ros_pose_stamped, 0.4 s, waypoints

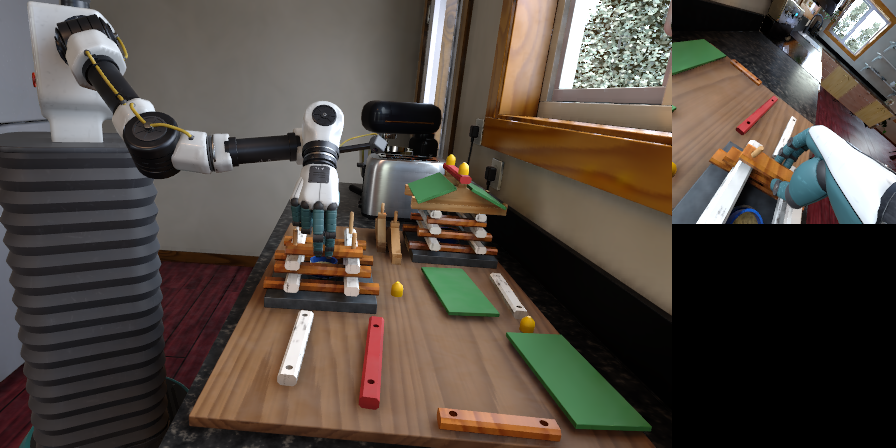R 341 -701 117, 1 -3 -100, -49 -87 2, 18, tips 15 29 125, 24 62 126, 6 63 125, -10 43 56, -21 39 54. Base. Camera 16 -1334 366, 46 84 -28, 88 -46 6
pose: {position: {x: 0.3414, y: -0.7013, z: 0.1169}, orientation: {x: 0.968, y: -0.251, z: 0.008, w: 0.015}}
gripper: {position: 0.0185}
thumb: {thumb_x: 0.0152, thumb_y: 0.0289, thumb_z: 0.1247}
index: {index_x: 0.0237, index_y: 0.0620, index_z: 0.1262}
middle: {middle_x: 0.0062, middle_y: 0.0627, middle_z: 0.1251}
ring: {ring_x: -0.0100, ring_y: 0.0432, ring_z: 0.0562}
little: {little_x: -0.0208, little_y: 0.0386, little_z: 0.0536}
base: {forward: 0.0000, left: 0.0000, turn_left: 0.000}

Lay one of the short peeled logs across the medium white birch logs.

pose: {position: {x: 0.3412, y: -0.7009, z: 0.1123}, orientation: {x: 0.968, y: -0.251, z: 0.009, w: 0.015}}
gripper: {position: 0.0057}
thumb: {thumb_x: 0.0147, thumb_y: 0.0279, thumb_z: 0.1247}
index: {index_x: 0.0237, index_y: 0.0626, index_z: 0.1262}
middle: {middle_x: 0.0062, middle_y: 0.0633, middle_z: 0.1251}
ring: {ring_x: -0.0104, ring_y: 0.0426, ring_z: 0.0560}
little: {little_x: -0.0202, little_y: 0.0386, little_z: 0.0539}
base: {forward: -0.0001, left: -0.0001, turn_left: 0.000}
